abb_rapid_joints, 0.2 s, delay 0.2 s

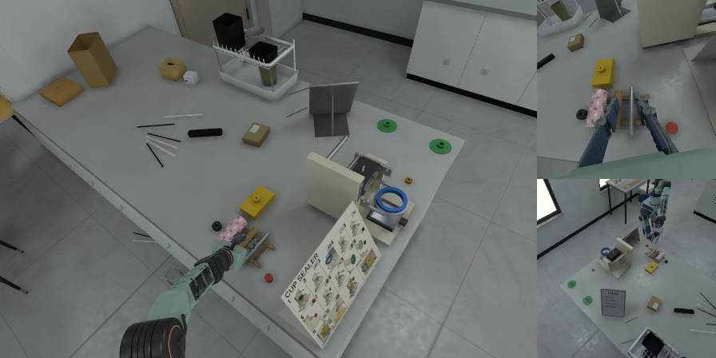R joints 40 43 -9 98 79 -14 131, 443 -570 173, 21 -69 -69, -97 -22 -7, 33. Torso joints 370. Base. Camera -65 -254 1243, 45 -43 -78, -78 -62 -11
MoveAbsJ [39.9,43.1,-9.2,98.2,79.1,-14.4,130.5], vmax, fine, tool0;
g_MoveTo 33.2;
Set_torso [370.0];
Set_base [0.0,0.0,0.0];

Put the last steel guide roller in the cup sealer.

MoveAbsJ [33.9,55.7,-6.9,86.0,100.8,-31.1,121.8], vmax, fine, tool0;
Set_torso [370.9];
Set_base [-0.2,0.0,0.0];
